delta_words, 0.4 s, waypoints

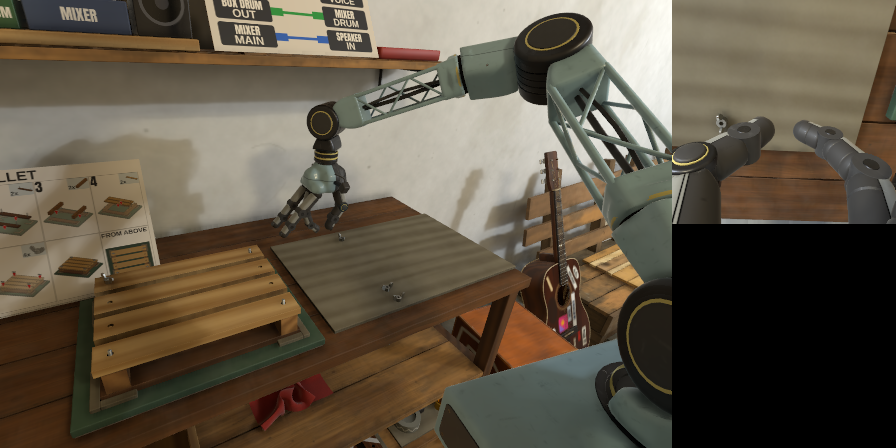R -12 446 889, -1 100 0, -87 -1 -50, 17, tips 0 -21 176, 30 125 157, 0 19 178, -30 122 159. Base. Camera 546, 3 45 89, 100 -6 0

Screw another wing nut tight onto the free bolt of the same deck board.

R right 52 down 35 away 84 tipaway 1 ccw 1 open 1t500500500i500501500m500500500r500503497
